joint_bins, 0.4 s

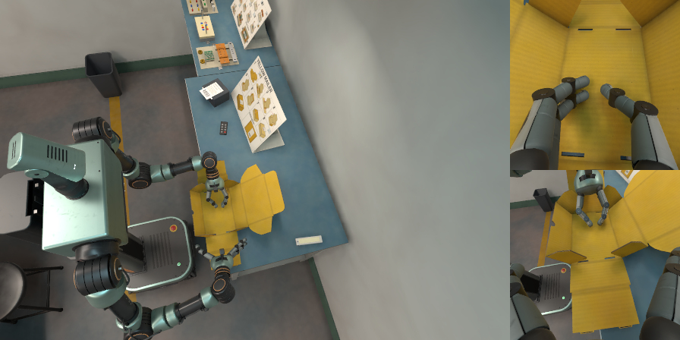R joints -3 30 109 84 -83 21, 425 -170 924, 12 82 -55, 99 -15 0, 126, tips 0 -100 127, 12 101 130, -12 103 129. L joints 7 -8 93 37 -96 1, 456 30 825, 2 -70 -72, -100 5 -8, 15, tips 0 17 145, 12 -16 146, -12 -16 147. Torso joints 734. Base. Camera 411 -397 2167, 18 38 -91, 96 -26 8

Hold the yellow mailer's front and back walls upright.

176 92 21 115 85 44 255 128 128 128 128 129 127 128 127 129 128 128 129 128 128 128 45 128 128 128 128 128 128 128 128 128 128 128 128 128
